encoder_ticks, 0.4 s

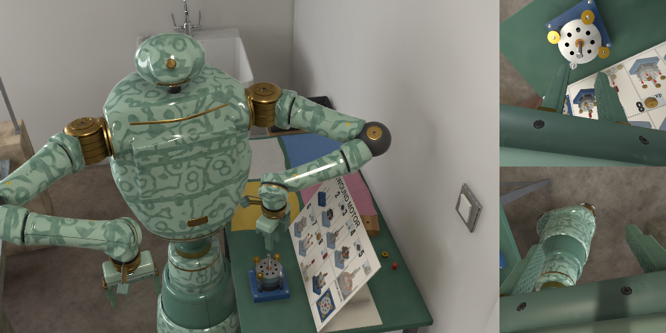R joints 98 53 -106 127 -122 93 -134, 354 -208 275, 0 1 -100, 1 -100 -1, 98. L joints 88 51 -118 143 88 -88 -19, 242 193 201, -1 -1 -100, -62 78 0, 31. Torso joints 452. Base. Camera 1215 -180 1335, -74 23 -63, 32 95 -2
3164,2647,837,3488,657,3106,518,98,3051,2632,705,3679,3051,1052,1830,31,452,0,0,2048

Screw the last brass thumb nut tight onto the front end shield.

3164,2646,836,3489,657,3107,518,98,3134,2757,719,3690,3151,1038,2038,31,452,0,0,2048
